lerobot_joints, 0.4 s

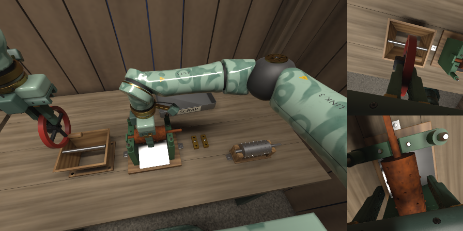R joints 89 7 -96 89 -129 100 142, 438 29 126, 0 -1 -100, -100 -1 0, 77. L joints 115 59 -102 118 134 -108 93, 425 270 267, 0 1 -100, 2 -100 -1, 12. Torso joints 327. Base. Head -8 51. Camera 146 -11 577, 62 -9 -78, -14 -99 0
{"right_j1.pos": 88.8, "right_j2.pos": 6.7, "right_j3.pos": -96.3, "right_j4.pos": 89.0, "right_j5.pos": -129.1, "right_j6.pos": 99.7, "right_j7.pos": 141.9, "right_grip.pos": 70, "left_j1.pos": 114.9, "left_j2.pos": 59.3, "left_j3.pos": -101.7, "left_j4.pos": 117.6, "left_j5.pos": 133.6, "left_j6.pos": -108.4, "left_j7.pos": 93.4, "left_grip.pos": 10, "t1.pos": 326.7, "forward.pos": 0.0, "left.pos": 0.0, "turn_left.pos": 0.0, "pan.pos": -8.3, "tilt.pos": 51.1}

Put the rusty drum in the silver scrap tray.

{"right_j1.pos": 88.0, "right_j2.pos": 6.8, "right_j3.pos": -96.7, "right_j4.pos": 88.7, "right_j5.pos": -129.7, "right_j6.pos": 98.8, "right_j7.pos": 142.1, "right_grip.pos": 70, "left_j1.pos": 114.9, "left_j2.pos": 59.3, "left_j3.pos": -101.7, "left_j4.pos": 117.5, "left_j5.pos": 133.7, "left_j6.pos": -108.5, "left_j7.pos": 93.4, "left_grip.pos": 0, "t1.pos": 326.9, "forward.pos": 0.2, "left.pos": 0.0, "turn_left.pos": 0.0, "pan.pos": -8.2, "tilt.pos": 51.0}
